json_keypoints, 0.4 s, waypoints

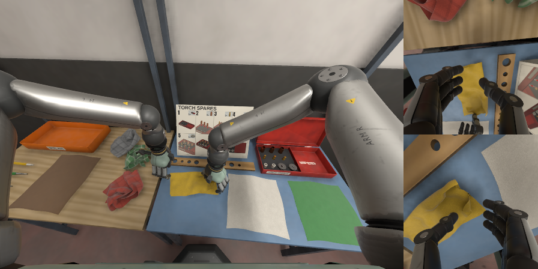R 426 -56 53, 0 0 -100, -56 -83 0, 47, tips 0 -33 145, 23 32 147, 0 32 147, -23 32 147. L 463 166 112, 1 1 -100, 97 -25 0, 30, tips 0 25 145, 23 -23 147, 0 -23 147, -23 -23 147. Base. Head 0 45. Camera 137 1 672, 70 0 -71, 0 -100 0
{"right": {"points": [425.8, -56.2, 172.7, 444.7, -28.2, 52.7, 407.0, -84.2, 52.7], "thumb": [0.0, -33.4, 145.0], "index": [23.0, 31.5, 147.1], "middle": [0.0, 31.8, 146.5], "ring": [-23.0, 31.5, 147.0]}, "left": {"points": [462.4, 165.2, 231.6, 487.3, 159.8, 111.7, 439.0, 172.1, 111.5], "thumb": [0.0, 24.9, 144.5], "index": [23.0, -22.6, 146.6], "middle": [0.0, -22.7, 146.6], "ring": [-23.0, -22.6, 146.8]}, "base": [0.0, 0.0, 0.000], "head": [0.000, 0.785]}

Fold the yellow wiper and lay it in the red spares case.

{"right": {"points": [426.7, -58.2, 142.5, 445.9, -29.7, 22.5, 407.6, -86.6, 22.5], "thumb": [0.0, -33.6, 144.9], "index": [23.0, 31.5, 147.0], "middle": [0.0, 31.9, 146.4], "ring": [-23.0, 31.5, 146.9]}, "left": {"points": [462.5, 165.0, 231.6, 487.7, 159.5, 111.7, 438.7, 171.9, 111.5], "thumb": [0.0, 25.0, 144.5], "index": [23.0, -22.4, 146.7], "middle": [0.0, -23.1, 146.6], "ring": [-23.0, -23.0, 146.9]}}
